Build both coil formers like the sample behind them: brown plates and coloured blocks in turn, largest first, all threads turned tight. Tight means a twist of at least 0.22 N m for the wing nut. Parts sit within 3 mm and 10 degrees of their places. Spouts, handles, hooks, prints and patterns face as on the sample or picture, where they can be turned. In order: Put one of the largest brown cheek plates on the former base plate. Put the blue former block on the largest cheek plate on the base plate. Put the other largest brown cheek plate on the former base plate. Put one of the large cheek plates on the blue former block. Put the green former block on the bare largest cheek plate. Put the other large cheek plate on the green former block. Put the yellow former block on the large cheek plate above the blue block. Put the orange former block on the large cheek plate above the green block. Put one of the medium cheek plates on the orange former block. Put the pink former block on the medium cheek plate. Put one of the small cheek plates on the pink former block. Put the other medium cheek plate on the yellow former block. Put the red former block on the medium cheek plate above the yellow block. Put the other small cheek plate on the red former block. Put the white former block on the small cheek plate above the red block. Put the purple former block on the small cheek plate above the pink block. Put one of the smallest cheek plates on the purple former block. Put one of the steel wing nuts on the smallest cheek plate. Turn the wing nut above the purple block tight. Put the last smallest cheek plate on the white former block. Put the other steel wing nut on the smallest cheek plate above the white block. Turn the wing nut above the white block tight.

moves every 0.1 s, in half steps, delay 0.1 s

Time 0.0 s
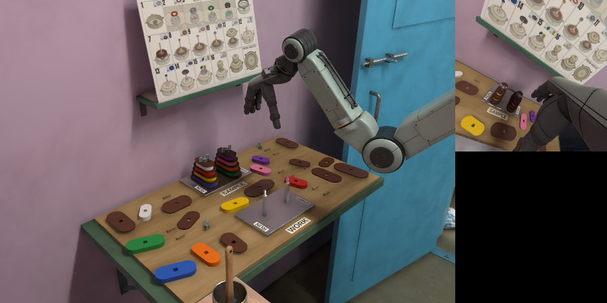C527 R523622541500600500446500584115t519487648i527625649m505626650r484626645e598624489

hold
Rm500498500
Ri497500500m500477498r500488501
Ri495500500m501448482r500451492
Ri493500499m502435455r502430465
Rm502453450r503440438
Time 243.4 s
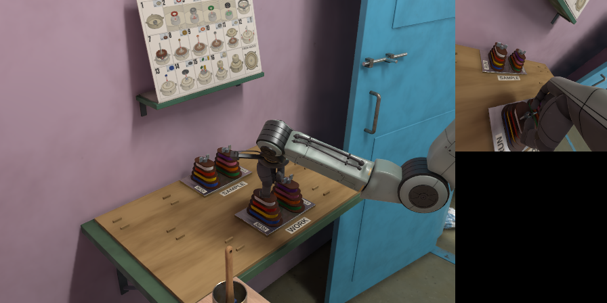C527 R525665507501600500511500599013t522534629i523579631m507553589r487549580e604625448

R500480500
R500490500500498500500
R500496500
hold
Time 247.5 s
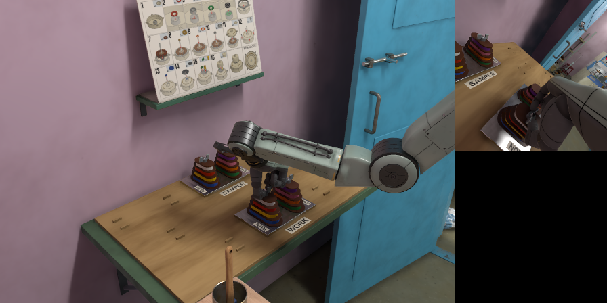C527 R524668507499600500565500576009t515536629i524575631m508554575r487551568e589615453

R505494496500454500500t506500499i499501499m500499507r500497507
R503488498500448500500t504498500i499504500m500498510r500499508
R502478499500448500500t503497500m500500507r500499507
R502474503501452502500m500500507r500499506
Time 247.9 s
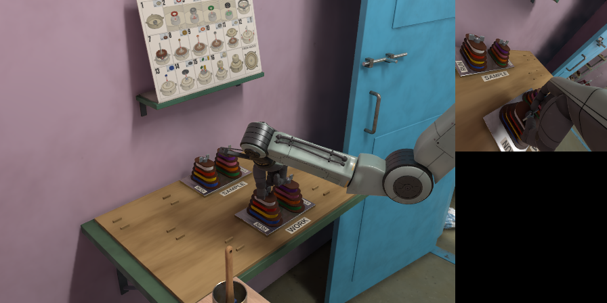C527 R524667507500600499538500592009t521536628i524576630m508553582r487549574e597621450

R507474509501460502500i500501500r500499504
R517478515500470500500t500502500i500499500
R532484528500480500500i501497499r500501500
R549492543500488500500t499501500i500498500r500500501
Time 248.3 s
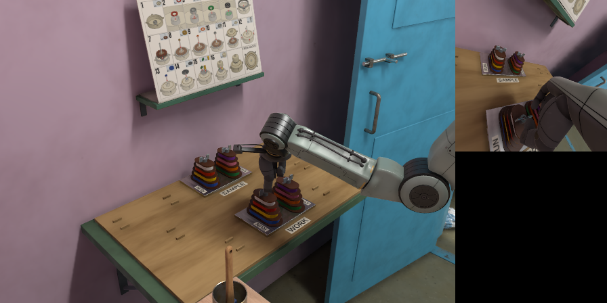C527 R526662508500600500510500599013t523534628i523579631m508552589r487548580e606626449

R558498551i500499500r500499500
R558502551t500503499i500497499m500500498r500500498
R547506544t500501500i500501500m500500501r500500499
R535510531i500501500m500500501
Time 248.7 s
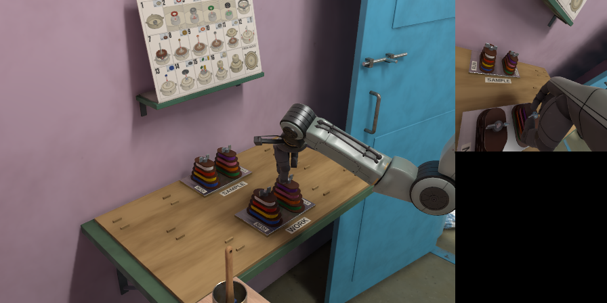C527 R538661519500600499502501600010t522536628i523576630m508553589r487548579e614629450

R521518517r500500501
R511524507
R501526502
R498524501t500501500i500498500
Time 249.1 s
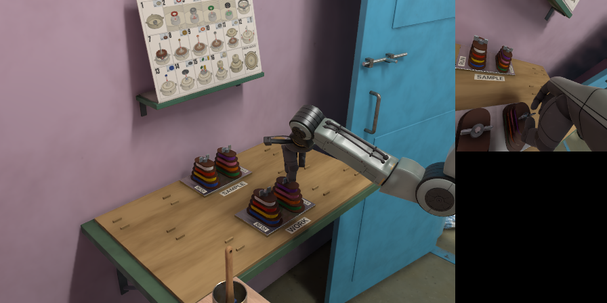C527 R543665524500600499502501600009t522536628i524577630m508552590r487548579e618630451

R500516500503506500500i500499500
R500508500501512502500t500503499i500497499m500500498r500500499
R500504497500522500500t500502500i500498500m499500500r500500501
R499500498500534500500t500501500i500498500m500500499r500500499
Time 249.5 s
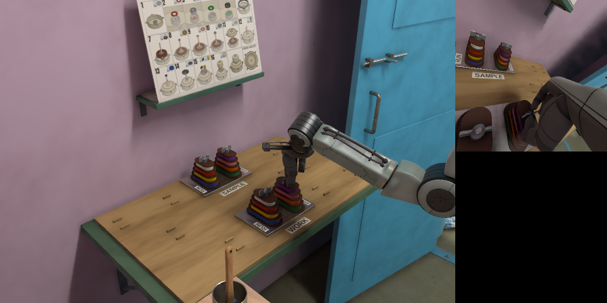C527 R543668524500600500507500600008t522537628i524576630m508552589r487549579e618630450

R500500500500540500500t501502499i501497499m500500497r500500497
R500500500499542498500t500500501i500499500m500500501r500500501
R499500498499540498500t501500500i500499500m500500501r500500501
R499500498500538500500t502503499i500496499m500500499r500500499
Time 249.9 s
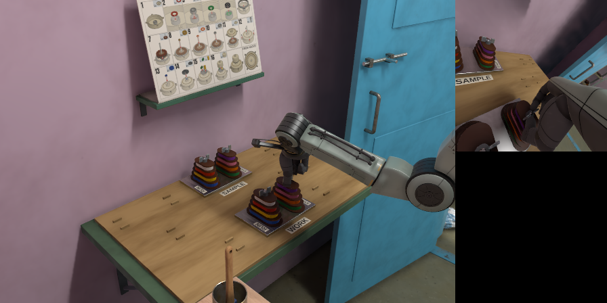C527 R543669524500600500535500594006t521538628i524574630m508552587r487548578e611627453

R502502499500534500500t503505498i500494498m500500496r500500496
R503502498499532498500
R503502498499528498500i500495498m500500496r500500497
R505502496499522498500m500500496r500500497
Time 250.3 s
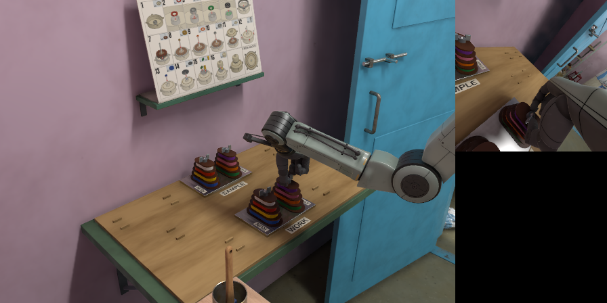C527 R543668524499600500555500583007t516537628i524574631m508552586r487549576e604623456

Rt508505499r500500497
Rm500500496r500501497
Rm500500496r500501497
hold
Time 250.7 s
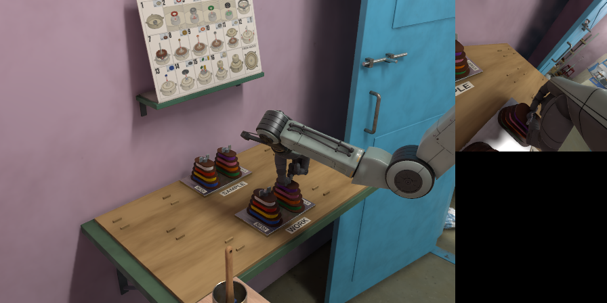C527 R542668524500600500564500577007t514537628i525574631m508552581r487549572e602622457

R506500495500502500500t507505498m500500498r500500497
R506500495500484500500t507503499i499498499m500500502r500500501
R505500496499462498500t507499500i499502500m500500507r500499506
R506494498499450498500t506496501i499505500m500498509r500499510
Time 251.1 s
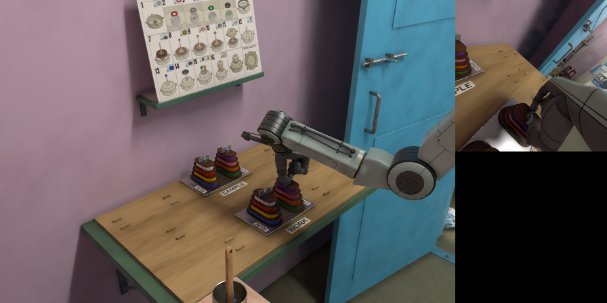C527 R542668524499600500562500578007t514537628i525574631m508552578r487549569e603623456

R504488499500446500500t506496501i499505500m500500509r500499507
R503480500501448502500t505496501i499505500r500500504
R501472502501452502500t502499500i499502500
R505466496500458500500t500496500i499503500
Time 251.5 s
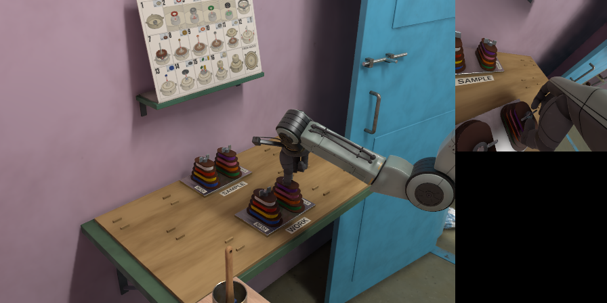C527 R543666524500600500524500597013t522533629i523580631m508552589r487548579e613628452

R511462489500464500500t499493501i499506500
R524462476500468500500t499490501i499509500
R535464467500472500500t497490505i498510505
R542474462500476500500t497491509i497509509
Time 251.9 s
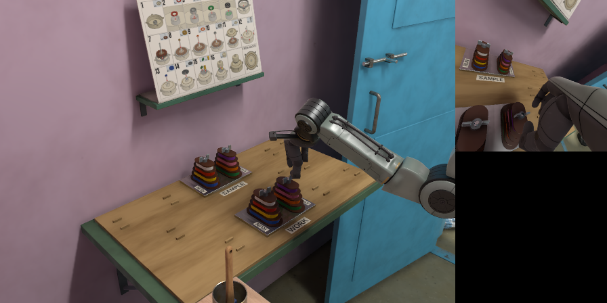C527 R546658521500600500495500600024t522526630i522586631m508552589r487548579e621631449

R542482460500482500500i498506508
R536488465500488500500i499503504
R526494475t500499501
R513498487
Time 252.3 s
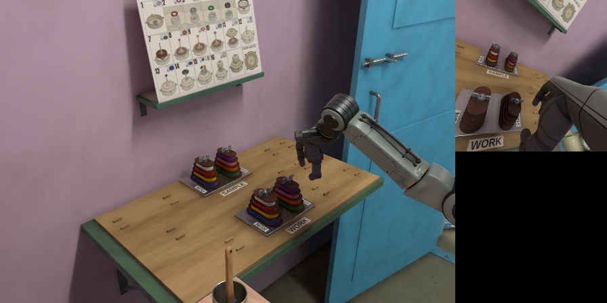C527 R555653513500600501480499598038t519517639i520595640m508552589r487548579e631634443

R503500498t501500500
hold
hold
R500500500500498500500
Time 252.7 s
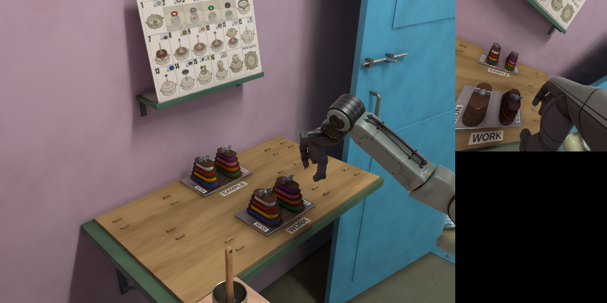C527 R556653511500600500480500598038t520517639i520596640m508552589r487548579e632634442

R502500499
hold
hold
hold
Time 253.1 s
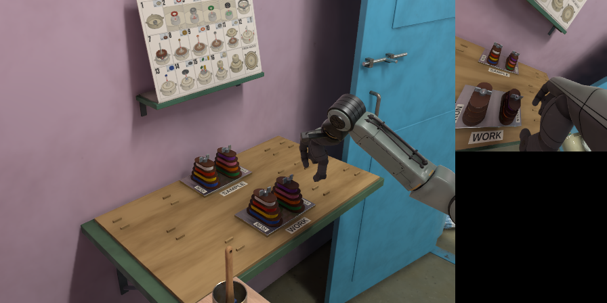C527 R557653511500600500479500598038t520517639i520596640m508552589r487548579e633634442

hold
hold
hold
hold
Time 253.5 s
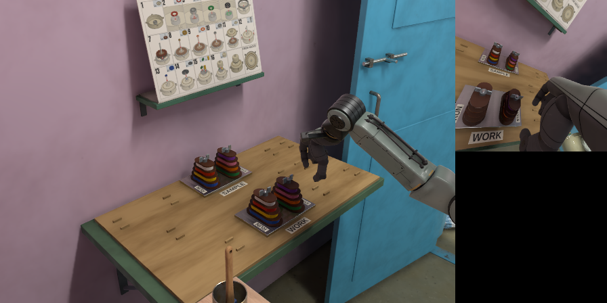C527 R557653511500600500479500598038t520517639i520596640m508552589r487548579e633634442

hold
hold
hold
hold
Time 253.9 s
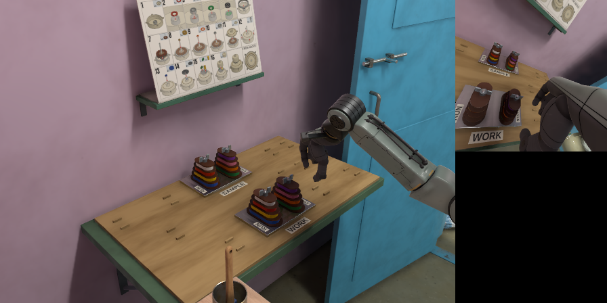C527 R557653511500600500479500598038t520517639i520596640m508552589r487548579e633634442

done
